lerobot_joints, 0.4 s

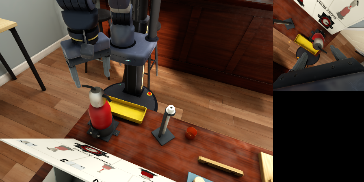R joints -16 43 51 0 85 140, 599 156 276, 1 0 -100, 83 -56 1, 81. Torso joints 510. Camera 893 398 590, -67 -23 -71, -36 93 4
{"j1.pos": -16.1, "j2.pos": 42.5, "j3.pos": 51.4, "j4.pos": -0.2, "j5.pos": 85.5, "j6.pos": 140.4, "grip.pos": 74, "t1.pos": 509.5}

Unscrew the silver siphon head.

{"j1.pos": -16.2, "j2.pos": 43.1, "j3.pos": 53.0, "j4.pos": -0.2, "j5.pos": 83.3, "j6.pos": 140.5, "grip.pos": 68, "t1.pos": 509.5}
